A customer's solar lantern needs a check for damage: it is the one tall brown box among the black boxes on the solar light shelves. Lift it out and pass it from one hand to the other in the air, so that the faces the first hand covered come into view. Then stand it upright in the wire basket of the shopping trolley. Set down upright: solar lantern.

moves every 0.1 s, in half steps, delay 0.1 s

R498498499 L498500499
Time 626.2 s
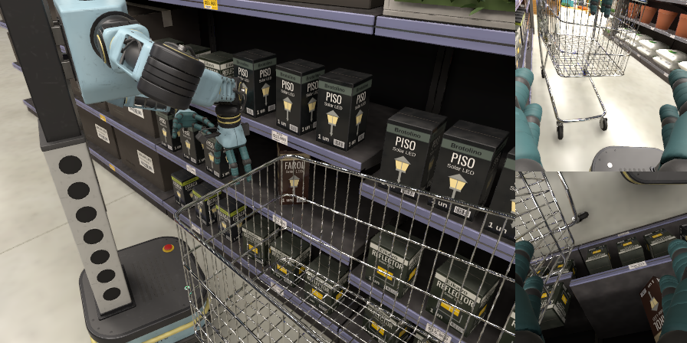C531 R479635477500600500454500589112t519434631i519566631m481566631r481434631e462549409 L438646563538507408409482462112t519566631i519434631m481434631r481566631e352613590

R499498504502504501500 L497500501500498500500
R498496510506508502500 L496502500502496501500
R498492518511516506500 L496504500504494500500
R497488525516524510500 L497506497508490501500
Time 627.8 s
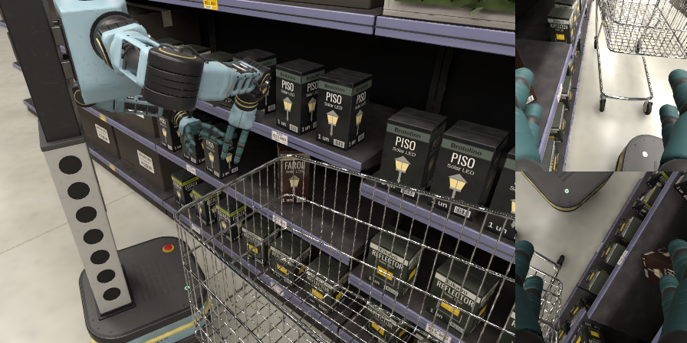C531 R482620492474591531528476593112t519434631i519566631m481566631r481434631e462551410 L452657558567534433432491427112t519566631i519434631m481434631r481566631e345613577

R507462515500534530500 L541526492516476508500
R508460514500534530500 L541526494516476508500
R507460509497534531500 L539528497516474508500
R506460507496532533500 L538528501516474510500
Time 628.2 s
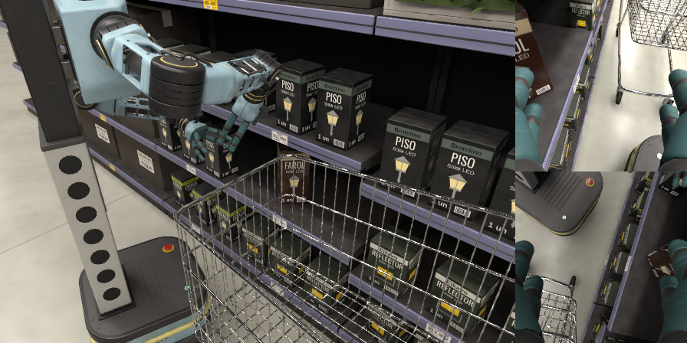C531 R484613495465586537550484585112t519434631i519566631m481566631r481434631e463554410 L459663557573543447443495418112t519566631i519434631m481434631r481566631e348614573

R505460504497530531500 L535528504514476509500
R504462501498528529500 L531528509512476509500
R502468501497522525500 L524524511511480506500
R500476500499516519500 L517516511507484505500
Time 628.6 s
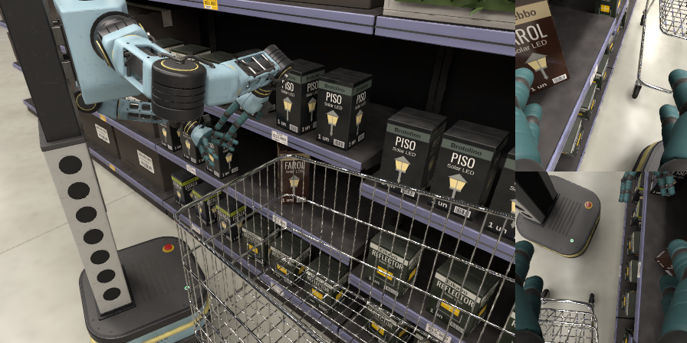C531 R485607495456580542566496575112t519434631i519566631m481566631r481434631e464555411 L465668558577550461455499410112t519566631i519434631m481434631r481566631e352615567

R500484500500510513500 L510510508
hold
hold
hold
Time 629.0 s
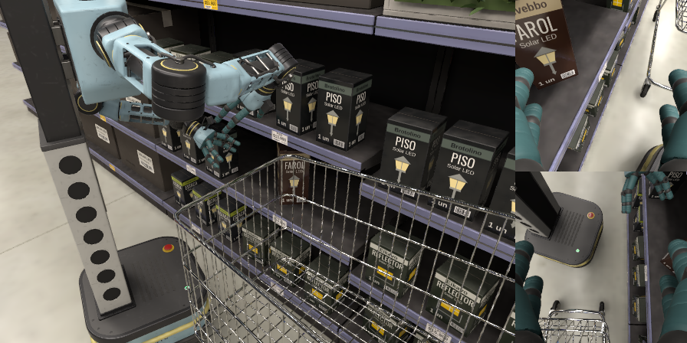C531 R485605495454577544569500572112t519434631i519566631m481566631r481434631e464555411 L467669559578552465459500409112t519566631i519434631m481434631r481566631e353615566

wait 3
R495498502
R493498502
hold
hold
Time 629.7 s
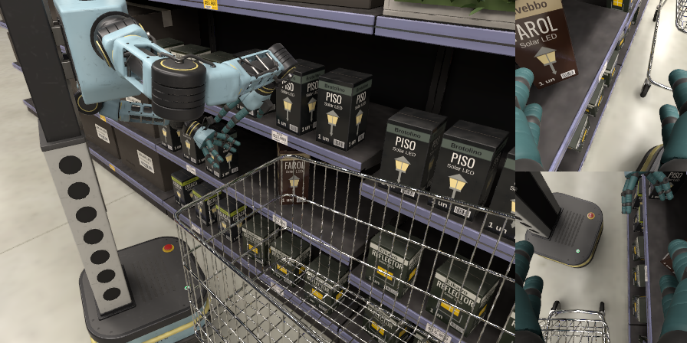C531 R484605495454577544569500572112t519434631i519566631m481566631r481434631e464555411 L467669559578552465459500409112t519566631i519434631m481434631r481566631e353615566

L497500501
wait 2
R497498501 Lt500502499i500498499m500498499r500502499
Lt500510495i500490495m500490495r500510495
Lt500520489i500480489m500480489r500520489
L497498501t500524484i500476484m500476484r500524484
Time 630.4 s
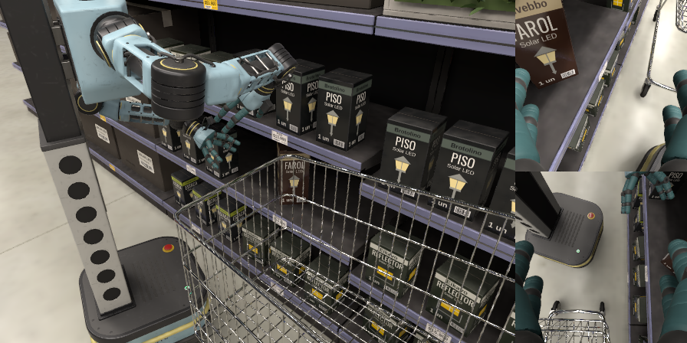C531 R484605495454577544569500572112t519434631i519566631m481566631r481434631e464555411 L467669560578552465459500409112t519577626i519425627m481425627r481575627e353615566

Lt500518487i500481486m500481486r500519486
hold
hold
hold
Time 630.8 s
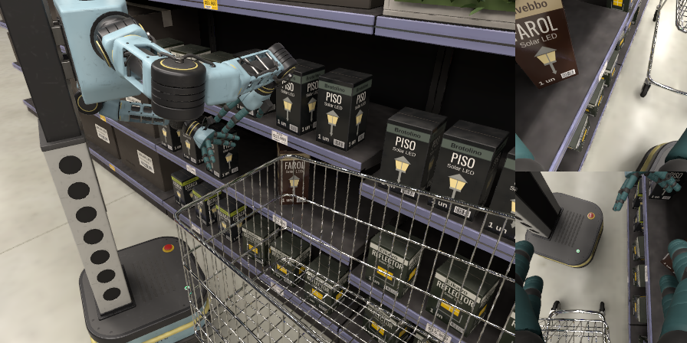C531 R484605495454577544569500572112t519434631i519566631m481566631r481434631e464555411 L467669560578552465459500409112t519594613i519407614m481407614r481593614e353615566

hold
Rt500498499i500502499m500503499r500497499
Rt500490495i500511495m500511495r500489495
Rt500480489i500520489m500520489r500480489
Rt500476484i500524484m500524484r500476484
Rt500482487i500519486m500519486r500481486
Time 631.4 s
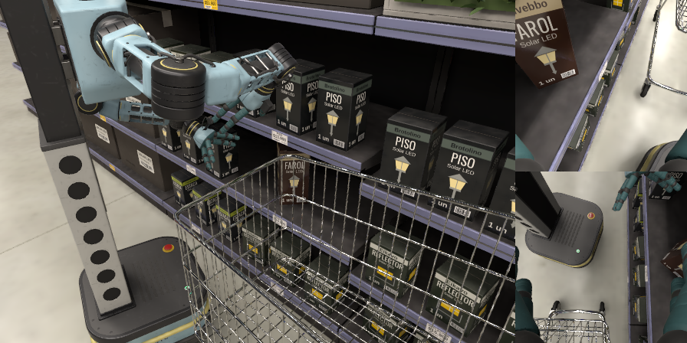C531 R484605495454577544569500572112t519415621i519583622m481583622r481417622e464555411 L467669560578552465459500409112t519594613i519407614m481407614r481593614e353615566

hold
hold
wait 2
R497500501
R497506501e500506500 Le498506493
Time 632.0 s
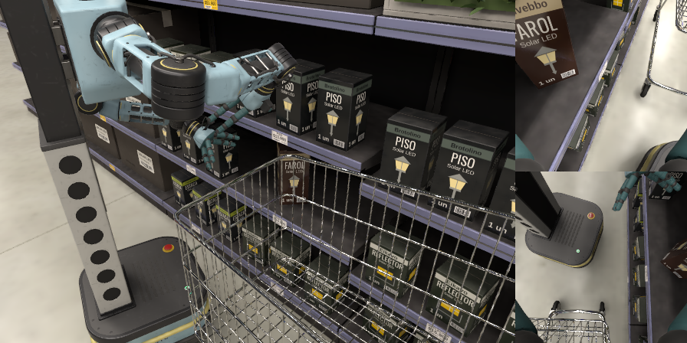C531 R484605495454577544569500572112t519406613i519594613m481594613r481406613e464555411 L467669560578552465459500409112t519594613i519407614m481407614r481593614e353615566

R497512501e500512500 L498498499e495512492
R497520501e500520500 Le493520491
R497526501e498528499 Le492526493
R497534501e498536499 L497496501e491532490
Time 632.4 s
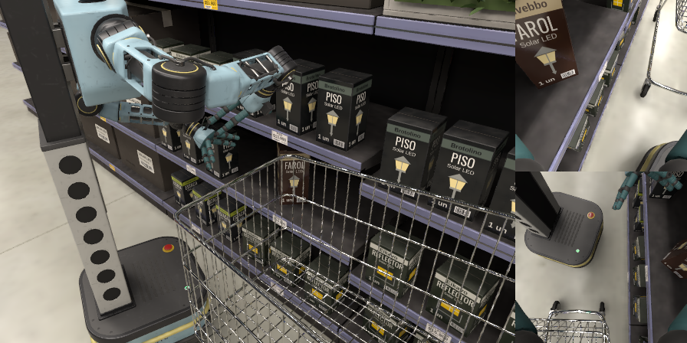C531 R485608495454577544569500572112t519406613i519594613m481594613r481406613e464558411 L467669559578552465459500409112t519594613i519407614m481407614r481593614e352618564

R497540501e498542499 Le489538490
R496544500e498546499 Le490544488
R496548500e498550499 Le492548488
R497550501e500552500 Le493548489
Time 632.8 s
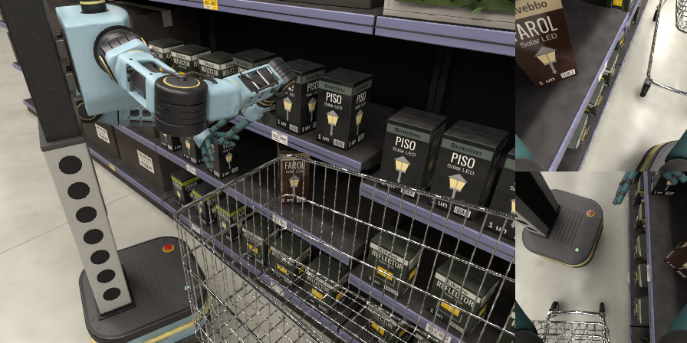C531 R484615495454577544569500572112t519406613i519594613m481594613r481406613e464566411 L467669560578552465459500409112t519594613i519407614m481407614r481593614e351625562

R497550501e500552500 Le495548490
R497550501e500552500 Le495548490
R497548501e500550500 L499500502e496548492
R497544501e500546500 Le498546493
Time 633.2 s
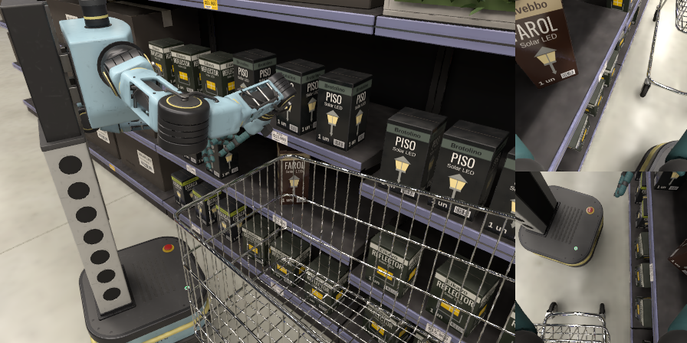C531 R484624495454577544569500572112t519406613i519594613m481594613r481406613e464575411 L467669560578552465459500409112t519594613i519407614m481407614r481593614e350633561

R498540499e500540500 Le500540494
R498534499e500534500 L498500499e500534494
R497528501e500528500 Le500528496
R497520501e500522500
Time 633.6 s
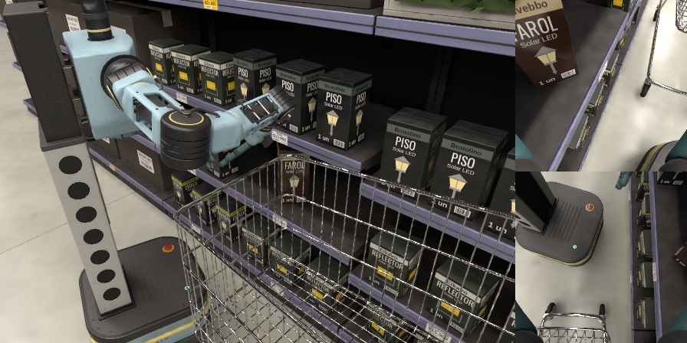C531 R484631495454577544569500572112t519406613i519594613m481594613r481406613e464581411 L467669560578552465459500409112t519594613i519407614m481407614r481593614e350640559

Re500512500
hold
hold
hold
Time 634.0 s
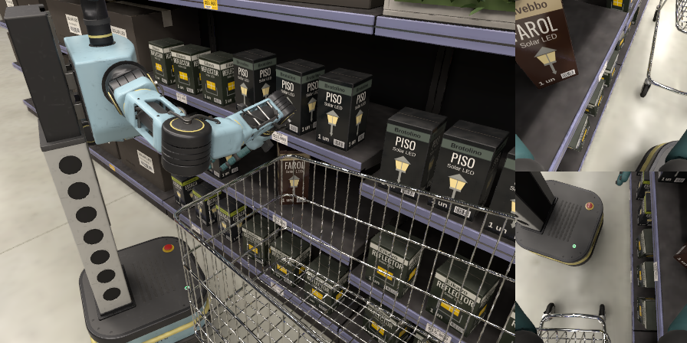C531 R484633495454577544569500572112t519406613i519594613m481594613r481406613e464582411 L467669559578552465459500409112t519594613i519407614m481407614r481593614e350641559

L502498501500494496500t500494504i500506504m500506504r500494504
L508494503498490493500
L521502506496482488500
L534514511494476483500t500498501i500504503m500504503r500496503
R497500501 L551538517493472478500i500499500m500499500r500501500
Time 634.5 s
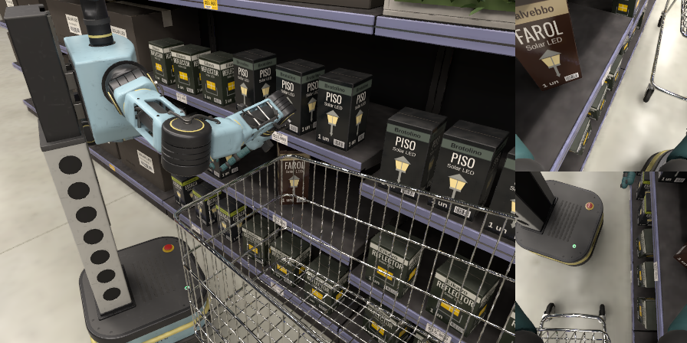C531 R484633495454577544569500572112t519406613i519594613m481594613r481406613e464582411 L469669560583547470465500406112t519588618i519413618m481413618r481587618e350641556

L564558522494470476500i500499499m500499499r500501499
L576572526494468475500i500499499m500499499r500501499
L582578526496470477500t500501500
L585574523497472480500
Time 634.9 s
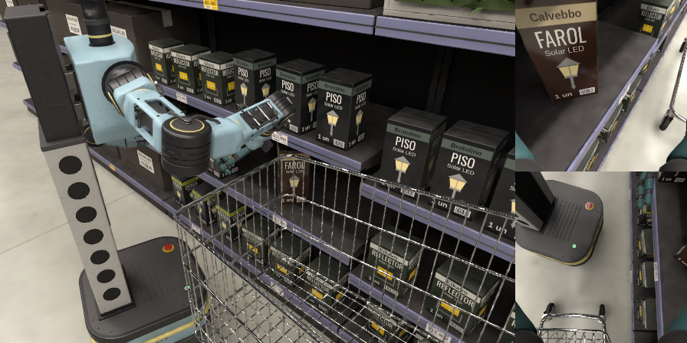C531 R484633495454577544569500572112t519406613i519594613m481594613r481406613e464582411 L481678564593534483482500402112t519587618i519413618m481413618r481587618e359644560

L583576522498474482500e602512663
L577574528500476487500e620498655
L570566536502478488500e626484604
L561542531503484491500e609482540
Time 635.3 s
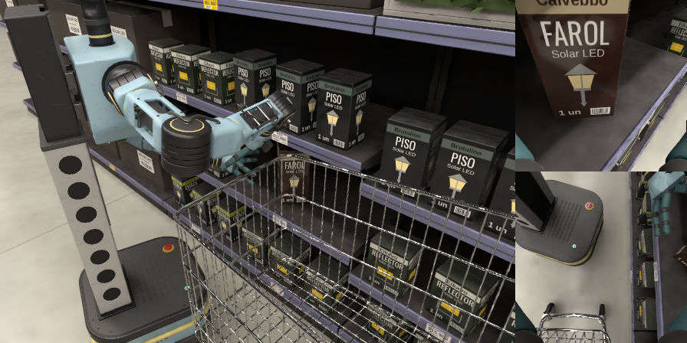C531 R484633495454577544569500572112t519406613i519594613m481594613r481406613e464582411 L497690566597524497497499400112t519588618i519413618m481413618r481587618e378645583

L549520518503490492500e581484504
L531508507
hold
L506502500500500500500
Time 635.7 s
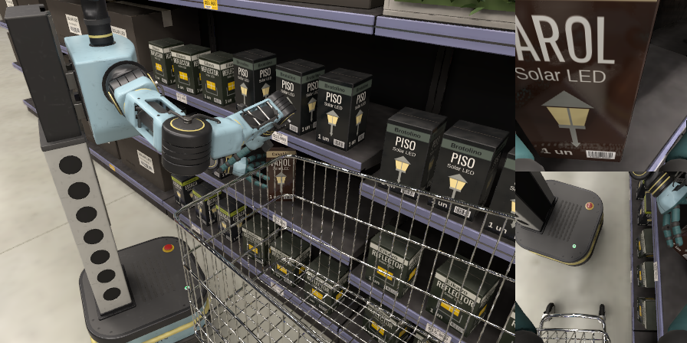C531 R484633495454577544569500572112t519406613i519594613m481594613r481406613e464582411 L504694570598519504503501400112t519588618i519411617m481413618r481587618e388642584

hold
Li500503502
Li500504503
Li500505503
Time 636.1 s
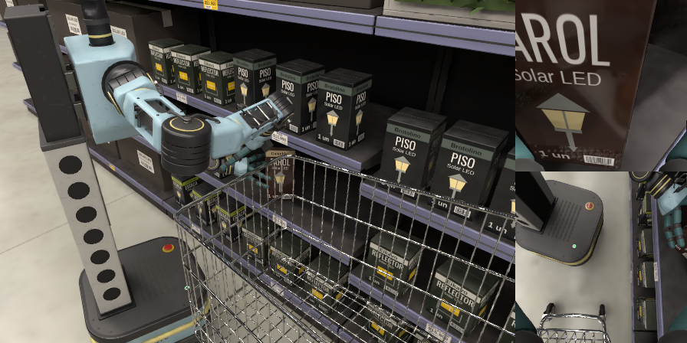C531 R484633495454577544569500572112t519406613i519594613m481594613r481406613e464582411 L505694570598518505505501400112t519588618i519410616m481413618r481587618e388642583

L500500500497504501500i500506504
L498498512497506501500
L495496524497510501500i500507504
L498492533497516501500
L503488533497520501500
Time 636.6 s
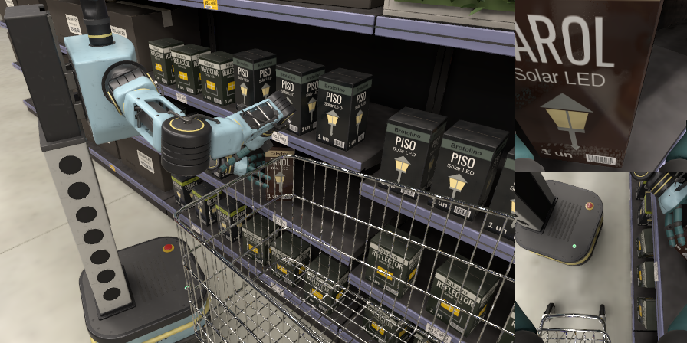C531 R484633495454577544569500572112t519406613i519594613m481594613r481406613e464582411 L504694572598519502502501400112t519588618i519414619m481413618r481587618e388642587

L509488527497520501500
L510490519497516501500
L509494510i500498500
Li500498499
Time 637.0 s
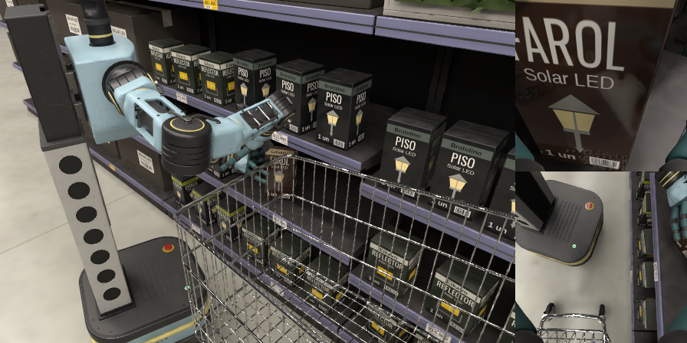C531 R484633495454577544569500572112t519406613i519594613m481594613r481406613e464582411 L506692576598519493493499400112t519588618i519417620m481413618r481587618e390639595

Li500498499
Li500498499
L498496499i500499499
hold
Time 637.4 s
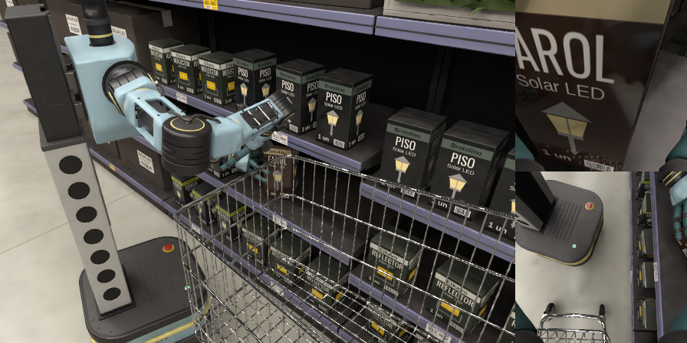C531 R484633495454577544569500572112t519406613i519594613m481594613r481406613e464582411 L506692577598519491491499400112t519588618i519413618m481413618r481587618e391638595

L497498501
L495500502502498501500
L489500507502494501500
L486502516503492499500
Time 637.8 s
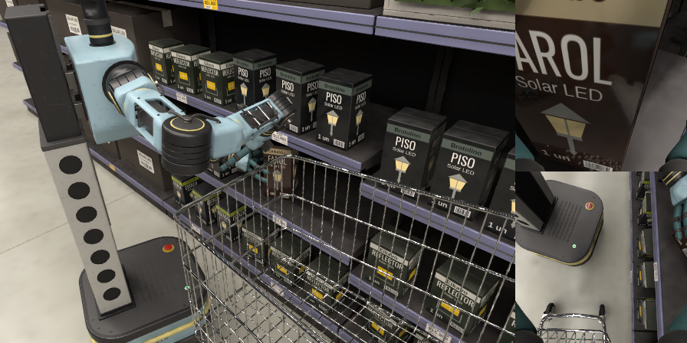C531 R484633495454577544569500572112t519406613i519594613m481594613r481406613e464582411 L506692577598520492492499400112t519588618i519414619m481413618r481587618e390639595

L488502526503492499500
L497504531501492498500
L507504532500492500500
L512502526
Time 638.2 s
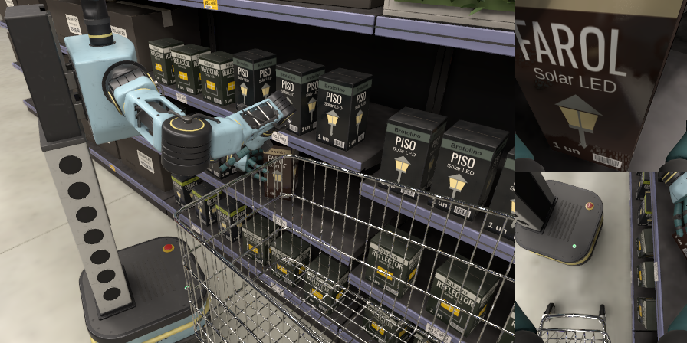C531 R484633495454577544569500572112t519406613i519594613m481594613r481406613e464582411 L505693581598519497497500400112t519588618i519414619m481413618r481587618e389639595

L507500515
hold
hold
hold
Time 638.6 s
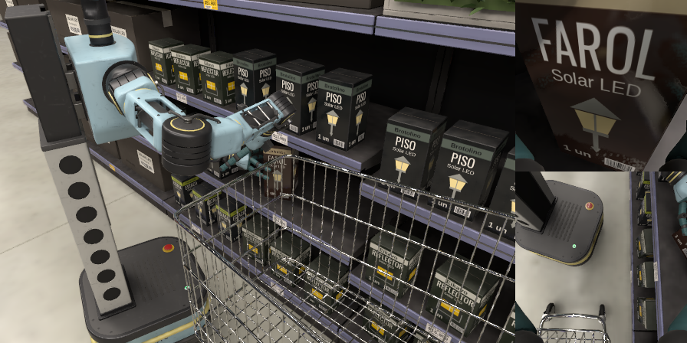C531 R484633495454577544569500572112t519406613i519594613m481594613r481406613e464582411 L506693584598520498498500400112t519588618i519414619m481413618r481587618e390639595

L509500499t500504497i500495496m500496497r500504497
L518500498499500497500
L527498495
L530498494
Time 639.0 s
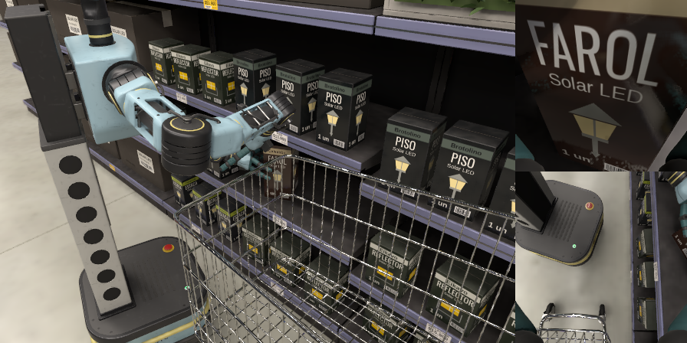C531 R484633495454577544569500572112t519406613i519594613m481594613r481406613e464582411 L509693583598519498498500400112t519591616i519413618m481411617r481589617e394638594

L530498488i500496497
L526498482
L517500476
L508500473t500499500
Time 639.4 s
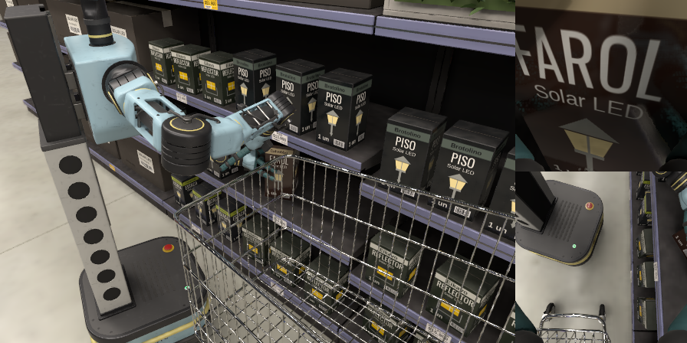C531 R484633495454577544569500572112t519406613i519594613m481594613r481406613e464582411 L513693580598518498498500400112t519592615i519411617m481411617r481589617e399637591

L500500472
L492498469i500498499
L491498471
L490500475
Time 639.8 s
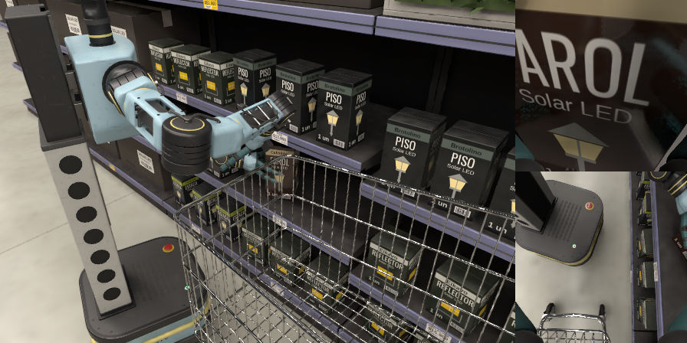C531 R484633495454577544569500572112t519406613i519594613m481594613r481406613e464582411 L513693576598519499499500400112t519589617i519406613m481411617r481589617e398638588

L493496485
Li500504503
Li500505504m500498499
L499498497i500505504m500498498
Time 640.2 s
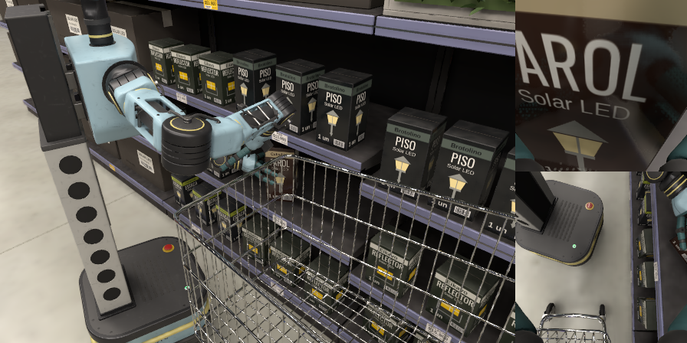C531 R484633495454577544569500572112t519406613i519594613m481594613r481406613e464582411 L512693574598518499499500400112t519589617i519407614m481410616r481589617e397639587

Li500504503m500499499
hold
hold
hold
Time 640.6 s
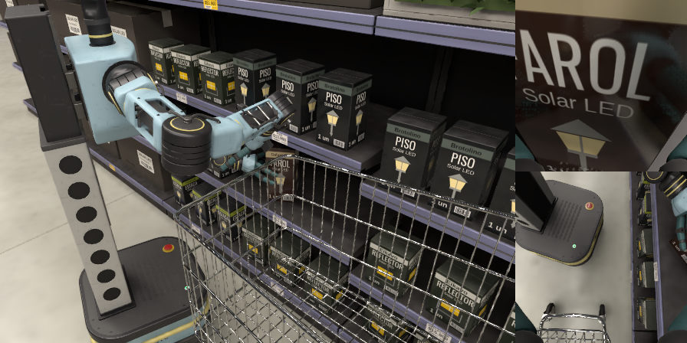C531 R484633495454577544569500572112t519406613i519594613m481594613r481406613e464582411 L512693574598518499499500400112t519589617i519409616m481410616r481589617e397639587

L495498502502504501500t500494503i500501500m500506503r500494503
L492498505502508501500i500499500
L488498510502514501500t500494503i500499499m500506503r500494503
L487498512500516500500t500494504m500501500r500495503
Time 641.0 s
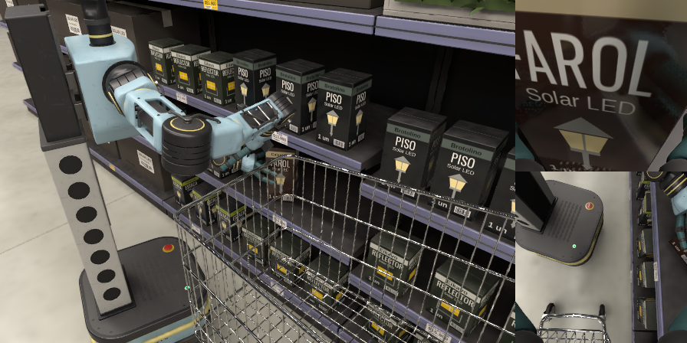C531 R484633495454577544569500572112t519406613i519594613m481594613r481406613e464582411 L511693575598519495495500400112t519582621i519409616m481417620r481582621e396638590

L487500512500516500500t500494504i500499499m500499499r500494504
L492500510500512500500
L493500506t500496503r500495504
Lt500496503r500496503
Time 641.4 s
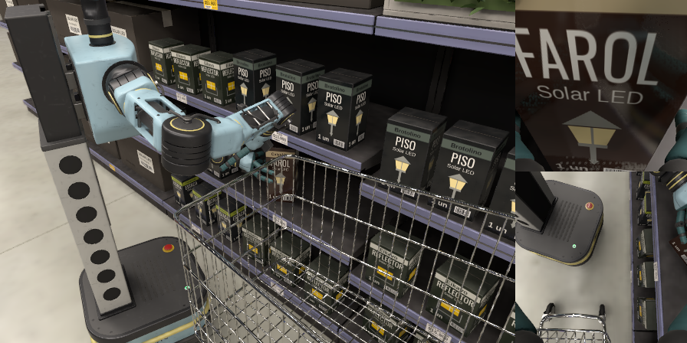C531 R484633495454577544569500572112t519406613i519594613m481594613r481406613e464582411 L510693576597519488488500401112t519576625i519408615m481417621r481577624e397636595

L497498501500502500500t500496503r500495503
Lt500495503r500494503
Lt500499500r500495503
Lr500496503
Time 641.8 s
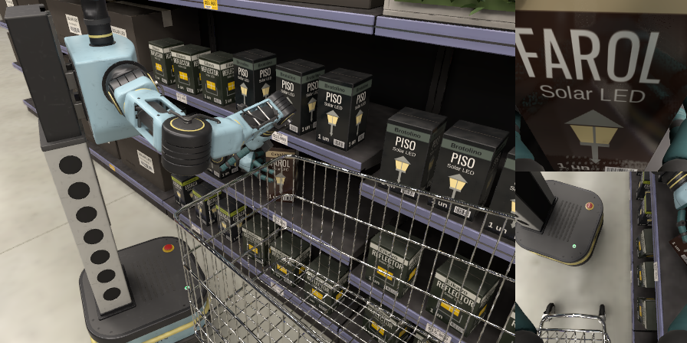C531 R484633495454577544569500572112t519406613i519594613m481594613r481406613e464582411 L510693576597519487487500401112t519572628i519408614m481417621r481571628e397636595

Lt500501499r500497502
Li500501501m500501501r500499500
Lt500495502i500506505m500508505r500492503
Lt500490504i500512509m500516508r500483505
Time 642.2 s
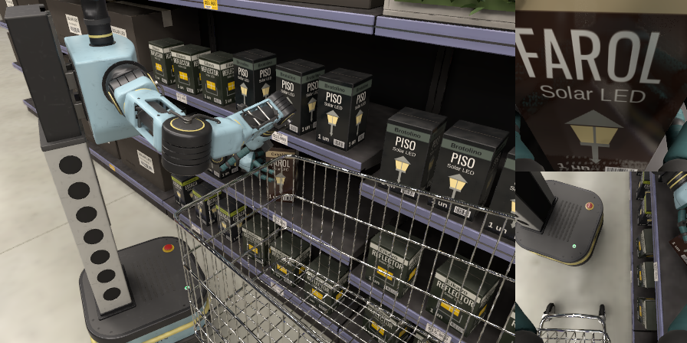C531 R484633495454577544569500572112t519406613i519594613m481594613r481406613e464582411 L510693576597519487487500401112t519572627i519409616m481419622r481569629e397636595

Lt500487505i500516511m500520509r500478506
Li500513508
Lm500517507
Lm500518507
hold
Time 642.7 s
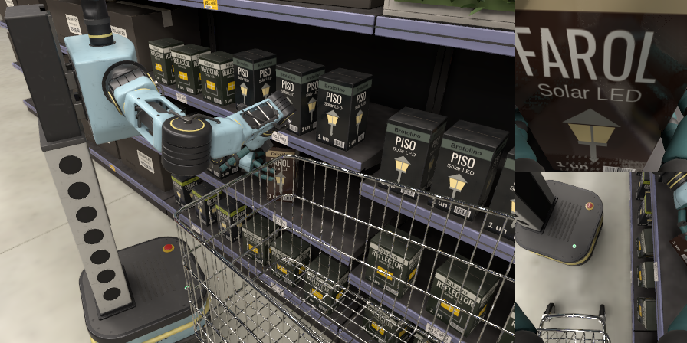C531 R484633495454577544569500572112t519406613i519594613m481594613r481406613e464582411 L510693576597519487487500401112t519564630i519418622m481424624r481562631e397636595

hold
L500490500
L498480499
L498472499
L497472501500500500500
L497478501
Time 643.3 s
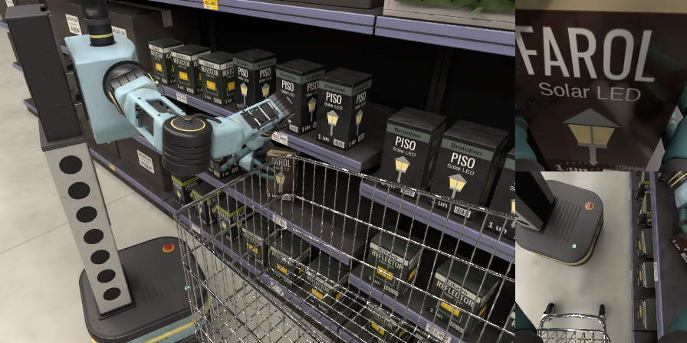C531 R485633495454577544569500572112t519406613i519594613m481594613r481406613e464582411 L510691576597520487487500401112t519563631i519419623m481424624r481562631e394637597

hold
L498490499t500497501i500506504
hold
hold
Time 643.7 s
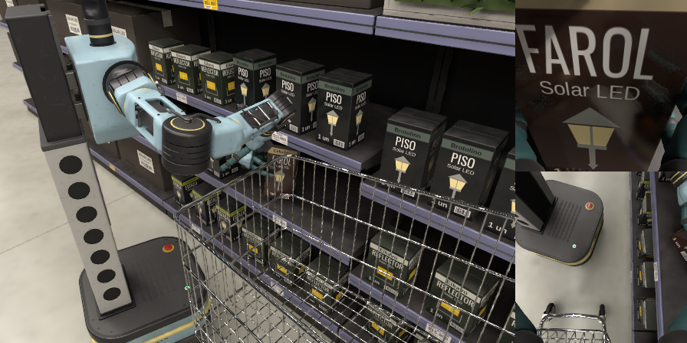C531 R484633495454577544569500572112t519406613i519594613m481594613r481406613e464582411 L510689576597520487487500401112t518563631i519419623m481424624r481562631e393637597

hold
hold
Lm500520507
L496494500
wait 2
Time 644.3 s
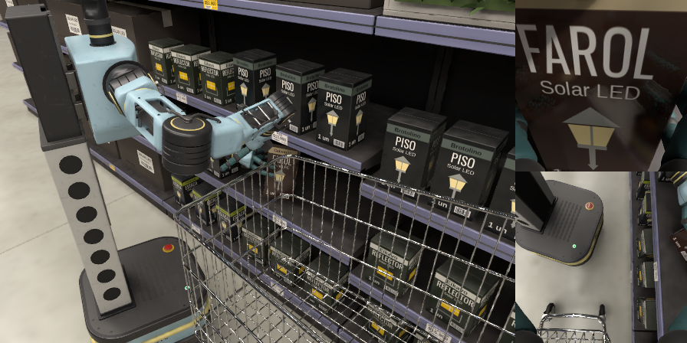C531 R484633495454577544569500572112t519406613i519594613m481594613r481406613e464582411 L510689576597520487487500401112t518564631i519419623m481424624r481562631e393637597

Li500505503
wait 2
L482492491499498491500t500494502i500509505m500526509r500480505
L466490483497498484500m500528509r500479504
L455490477497498480500t500493501
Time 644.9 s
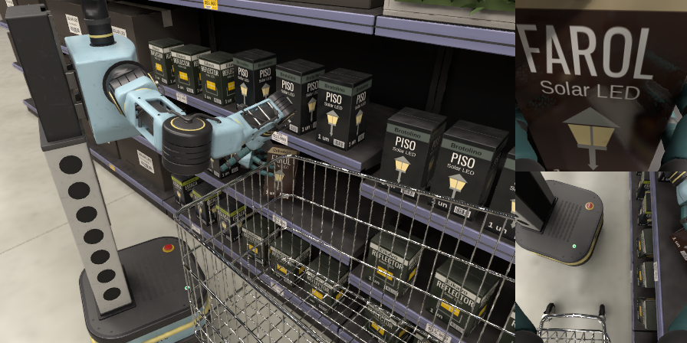C531 R485633495454577544569500572112t519406613i519594613m481594613r481406613e464582411 L508688575598517488487500401112t518563631i519420624m481424624r481562632e391638597

L458490480496498482500m500526509
L471492485499498487500i500509505
Lt500495502r500479505
hold
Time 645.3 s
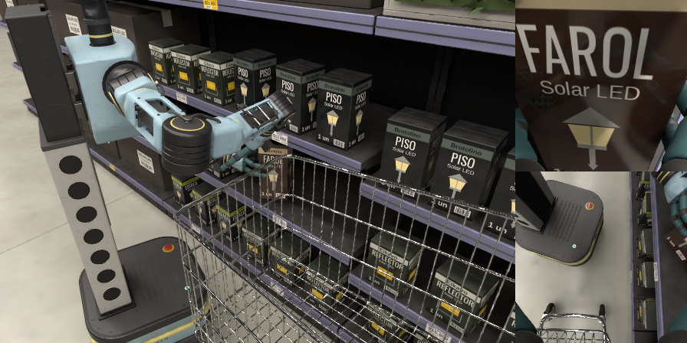C531 R484633495454577544569500572112t519406613i519594613m481594613r481406613e464582411 L502687572599509489489500401112t518562631i519420624m481424625r481561631e387639596

hold
hold
R500500504500506500500 L485494494
R504502508500512500500 L468492488i500508504m500528509e475504510
R506504513500514500500 L442492479e450508509
